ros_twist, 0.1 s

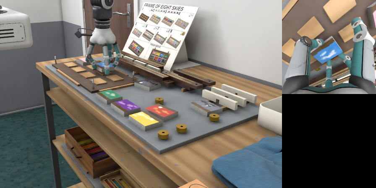R 501 199 56, 0 6 -100, 100 0 0, 59, tips 0 -37 147, 90 -29 145, 22 30 147, -22 30 147, -89 -29 145. Base. Camera -13 -855 369, 51 78 -36, 83 -55 0

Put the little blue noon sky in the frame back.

twist: {linear: {x: -0.004, y: 0.001, z: -0.003}, angular: {x: 0.00, y: 0.00, z: 0.00}}
gripper: {position: 0.044}
thumb: {thumb_x: 0.000, thumb_y: 0.000, thumb_z: 0.000}
index: {index_x: 0.000, index_y: 0.000, index_z: 0.000}
middle: {middle_x: 0.000, middle_y: 0.000, middle_z: 0.000}
ring: {ring_x: 0.000, ring_y: 0.000, ring_z: 0.000}
little: {little_x: 0.000, little_y: 0.000, little_z: 0.000}
cmd_vel: {linear: {x: 0.000, y: 0.000}, angular: {z: 0.00}}
